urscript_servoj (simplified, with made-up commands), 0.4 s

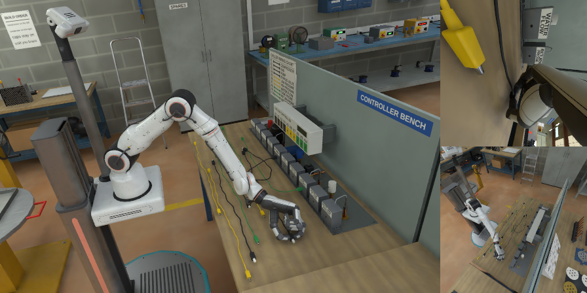R joints 21 48 107 53 -46 -71, 651 -373 7, -4 -78 -62, 100 -6 0, 0, tips 25 52 153, 27 84 156, 9 61 94, -14 58 84, -30 58 76. Torso joints 546. Base. Camera 278 -1170 912, 15 87 -47, 97 -22 -11
servoj([0.3638, 0.8439, 1.8596, 0.9188, -0.8037, -1.2366])
rq_move(255)
set_thumb([0.025, 0.052, 0.153])
set_index([0.027, 0.084, 0.156])
set_middle([0.009, 0.061, 0.094])
set_ring([-0.014, 0.058, 0.084])
set_little([-0.030, 0.058, 0.076])
set_torso([0.546])
set_base([0.000, 0.000, 0.0000])

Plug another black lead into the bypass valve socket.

servoj([0.3585, 0.7999, 1.8835, 0.9385, -0.7849, -1.2765])
set_thumb([0.027, 0.065, 0.147])
set_index([0.029, 0.068, 0.148])
set_middle([0.009, 0.062, 0.089])
set_ring([-0.014, 0.060, 0.079])
set_little([-0.030, 0.059, 0.072])
set_base([0.000, 0.000, 0.0002])
